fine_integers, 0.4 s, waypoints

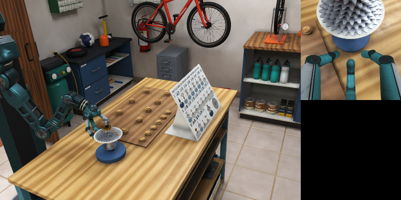R 430 326 65, 57 3 -82, -37 -88 -29, 44, tips 0 -41 152, 34 20 152, 9 -5 128. Base. Camera 1623 -67 849, -77 46 -45, 54 84 -7
43034,32641,6521,-27624,6789,-8575,4369,0,-4058,15237,3438,1985,15234,880,-508,12804,0,0,0

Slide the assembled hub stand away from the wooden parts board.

43124,32581,3167,-27687,6763,-8484,4927,0,-4097,15249,3443,1985,15212,1631,-922,11887,1,0,2
